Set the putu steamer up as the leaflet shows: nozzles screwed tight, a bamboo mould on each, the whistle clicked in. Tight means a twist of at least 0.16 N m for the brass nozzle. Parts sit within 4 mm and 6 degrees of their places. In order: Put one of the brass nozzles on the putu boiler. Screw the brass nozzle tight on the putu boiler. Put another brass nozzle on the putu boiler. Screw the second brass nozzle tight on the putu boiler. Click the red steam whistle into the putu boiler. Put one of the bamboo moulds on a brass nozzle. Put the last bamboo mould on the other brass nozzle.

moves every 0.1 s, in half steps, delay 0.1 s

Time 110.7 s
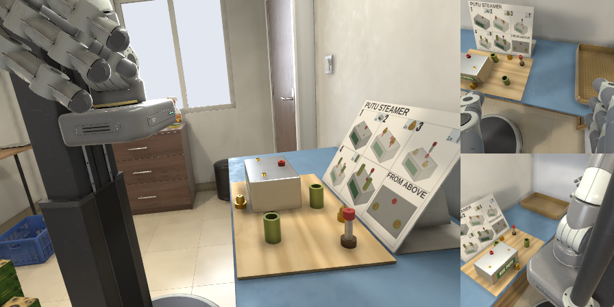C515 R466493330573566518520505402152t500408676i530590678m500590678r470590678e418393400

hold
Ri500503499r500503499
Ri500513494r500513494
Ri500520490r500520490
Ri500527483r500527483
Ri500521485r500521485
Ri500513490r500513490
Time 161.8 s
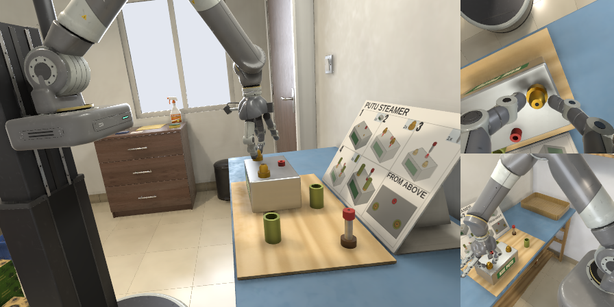C515 R515559469500600500534500594032t500471676i530625657m500526678r470625657e456416439

R498500501500392500500
R500500500500394500500
R499500498500396500500
R499500498498396501500
R500500500500396500500
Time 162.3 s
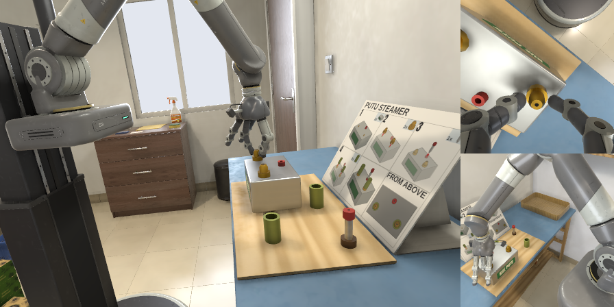C515 R515559469500600500435500576032t500471676i530625657m500526678r470625657e458419429

R500500500500398500500
R499502498500398500500e510524454
R497502499500396500500t500506499m500496500e516546425
R499502498500396500500e520568404
R503500498500410500500t500506500m500496501e517570414
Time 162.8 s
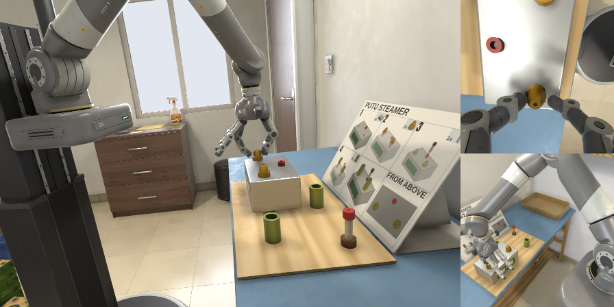C515 R514560469500600500401500484028t500473676i530625657m500525678r470625657e461426415

R503498501500452500500t500499500m500496500
R499500503500488500500t500499500m500495500e504514486
Rm500495500
Rt500505499i500499501m500495498
R500500500500514500500t500509497i500494505m500489495r500496503e497488515
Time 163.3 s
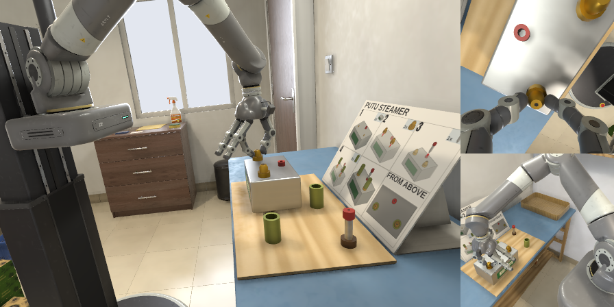C515 R515559468500600500411500454023t500474676i530625657m500520679r470625657e464436403

R498502501500554500500t500513496i500493506m500484493r500493506e491454552
R497502502500590500500i500492506m500483494r500493506e484430588
R498500501500604500500i500492506m500484494r500492506e482434596
R499498503500604500500i500492506r500492506
R501498502500604500500t500512496i500492505m500485494r500492506
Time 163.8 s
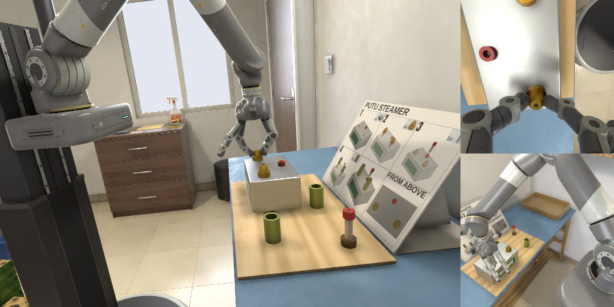C515 R514560469500600500405500531019t500476676i530613666m500519677r470614666e460422422

R500498500500604500500i500492505r500492505
R500498500500604500500i500492505r500492505
R501500502500602500500i500492505m500484494
R500500500500604500500i500492504r500494503
R502498499500608500500i500493503
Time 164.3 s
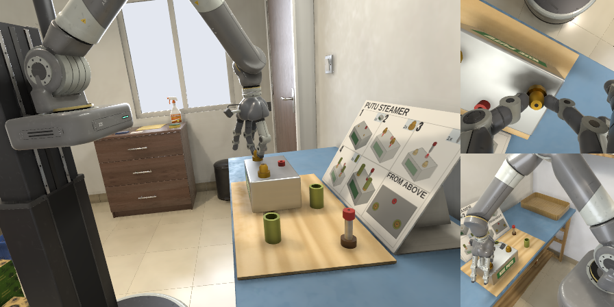C515 R515560469500600500467500594019t500476676i530602673m500519677r470604672e459419429

R502498499500608500500i500495502r500496502
R502500499500608500500i500497502r500495502
R502500499500610500500
R502498499500608500500
R501500497500608500500i500499500r500498501
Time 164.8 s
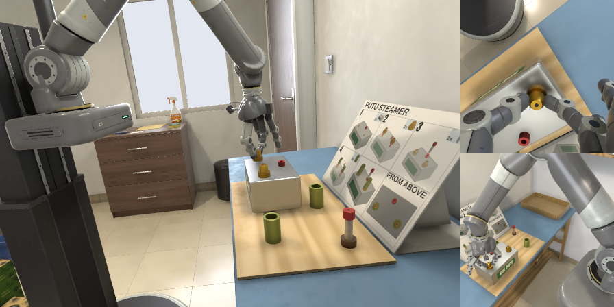C515 R515560469500600500567500574019t500477676i530596676m500519677r470596675e457417439

R501500497500608500500
R501498497500608500500
R499500498498608501500
R498500497498608501500
R498500497499610498500
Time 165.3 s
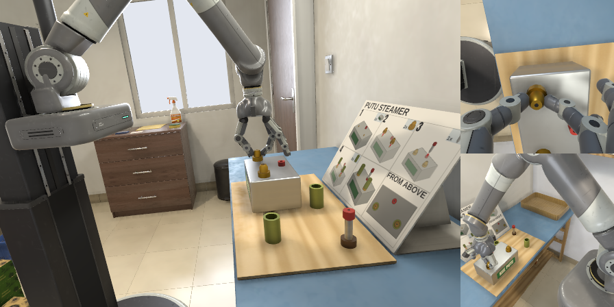C515 R515560469499600500597501477019t500477676i530595676m500519677r470595676e454415450

R498500497499610498500
R498500497500608500500
R496500498500608500500
R496500498500608500500
R496500498500608500500
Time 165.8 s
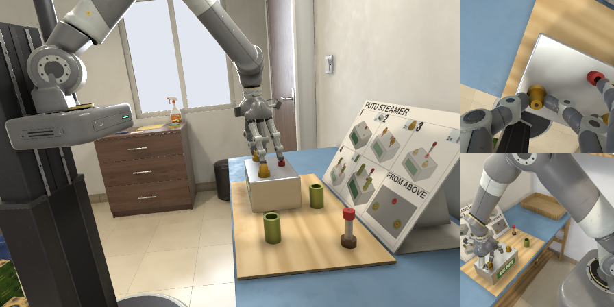C515 R515560468500600500527500404019t500476676i530595676m500519677r470595676e451415462

R497500499500608500500
R497500499498610501500
R496500500498608501500
R496500500500606500500
R497500499500602500500t500510496m500487495
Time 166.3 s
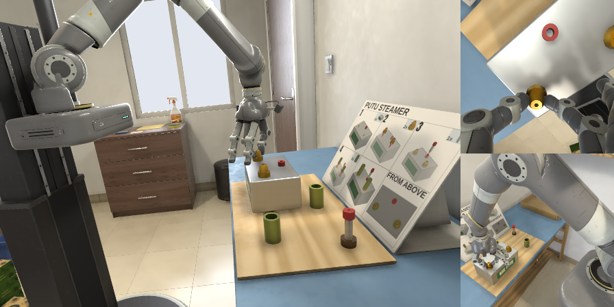C515 R515560468500600500428500430019t500476676i530595676m500519677r470595676e448418475

R498500501500570500500t500504499m500494498
R498500501500528500500t500499500m500501500
Rt500498500m500502500
Rt500497500m500503500
Rt500496500m500504500
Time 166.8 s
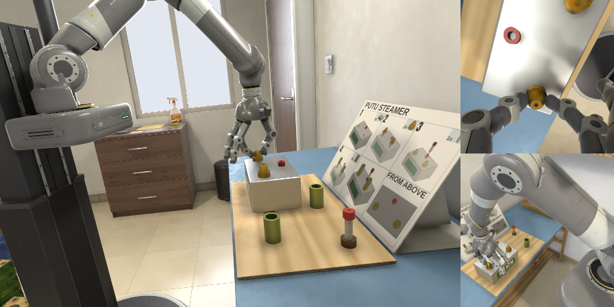C515 R515560468500600500406500466024t500474676i530595676m500522678r470595676e446421482

Rm500503500
R500500500500496500500t500499500i500509496m500503500r500508496
R500498500500462500500i500517491r500517491
R500498500500416500500i500517490m500502500r500517490
R501498497500392500500i500516489r500516489
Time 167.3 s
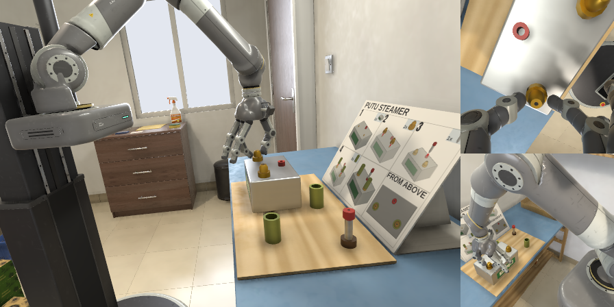C515 R514560469500600500416500446031t500471676i530607670m500525678r470607670e447420480

R502498499500390500500i500514490r500514490
R502500499500390500500i500510492r500511492
R500500500500388500500i500506495r500506495
R502498499500388500500r500502498
R500500500501390502500r500502498
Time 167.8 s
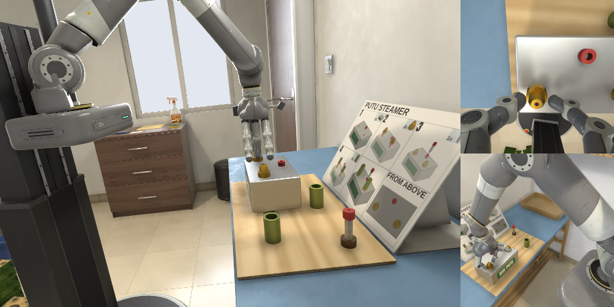C515 R515560468500600499509499400032t500471676i530624658m500526678r470623659e450416468

R500500500501392502500
R502500499500390500500
R500498500500390500500
R498500501501390502500
R500500500501390502500r500503497
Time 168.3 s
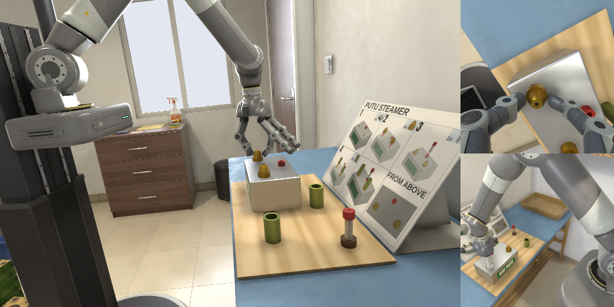C515 R515560469500600499592499462032t500471676i530625657m500526678r470622659e453415456

R500500500500390500500
R500500500500390500500
R500500500501390502500
R500500500501390502500
R499500498500390500500
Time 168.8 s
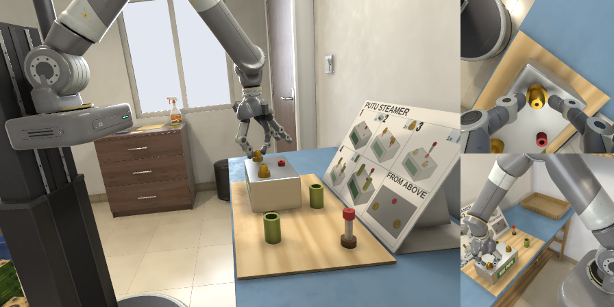C515 R515560469500600500577500564032t500471676i530625657m500526678r470622659e455416444

R497500499500390500500
R498500501500392500500
R500502500500392500500
R500500500500394500500
R500500500500396500500
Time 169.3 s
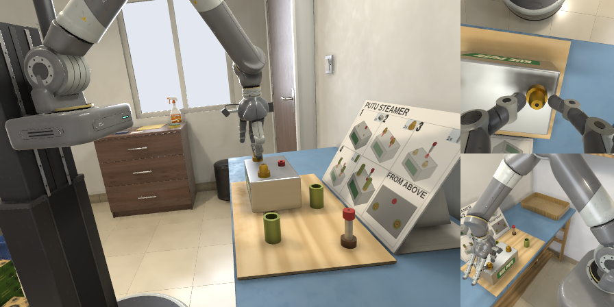C515 R515560469500600500480500598032t500471676i530625657m500526678r470622659e458418433

R499500498500396500500t500501500r500503497
R499500498500396500500t500505500m500496500
R500500500500398500500
R500500500500420500500t500505500m500496500r500503497e508520463
R500500500500462500500t500501500m500496500
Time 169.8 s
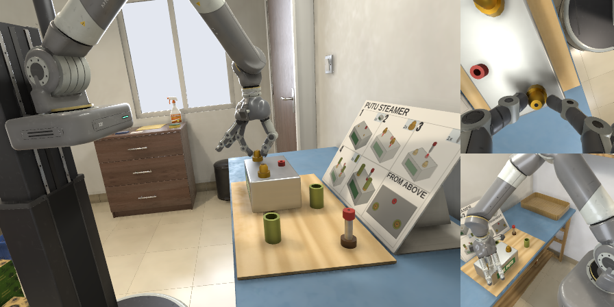C515 R515560469500600500407500536025t500475676i530625657m500523678r470621660e460421424

R500500500500492500500m500496500
R499500503m500496500
Rt500505498i500499501m500496498r500503497
Rt500510497i500495504m500490496r500499500
R500500500500506500500t500515495i500493506m500483493r500497503
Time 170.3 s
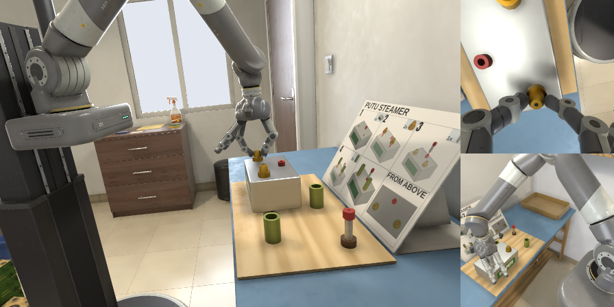C515 R515560469500600500404500527021t500476676i530624658m500520678r470620661e460423421

R500500500500540500500t500522491i500492506m500471486r500496503e494486529
R500500500500582500500t500528487i500492506m500461479r500496503
R498500501500602500500i500492506r500494504
R501498502500604500500i500492505m500461479r500492505
R501498502500606500500i500492505r500493505
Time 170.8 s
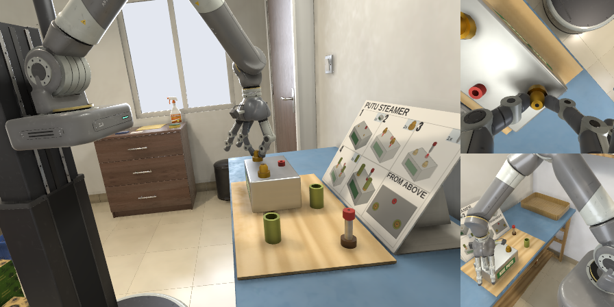C515 R515560469500600500439500579018t500478675i530612667m500519677r470612667e459420428

R501498502500608500500i500492505r500492505
R501498502500608500500i500492505
R503498501500608500500i500492504r500498501
R502498499500608500500r500498501
R502498499499608498500i500496502r500498501
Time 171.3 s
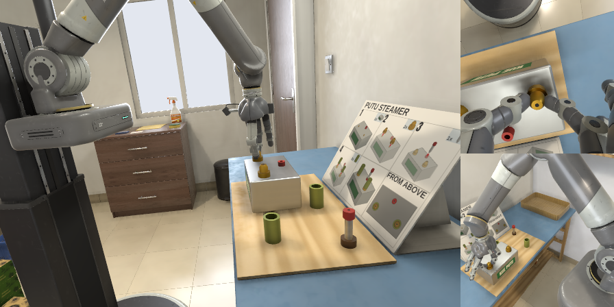C515 R515560469500600500539500592018t500478675i530599674m500519677r470603673e457417438

R502498499499610498500i500496502
R502498499500610500500
R503498498500608500500r500498501
R502498496500608500500
R501498497500608500500
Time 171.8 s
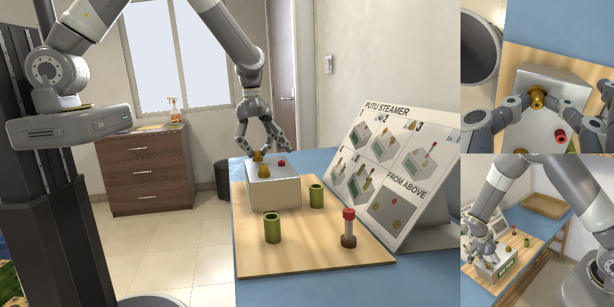C515 R515560469500600500599500510018t500478675i530595676m500519677r470601674e455416449

R501498497500608500500
R501498497500608500500
R500498496498610501500
R500500496498610501500
R498500497500608500500
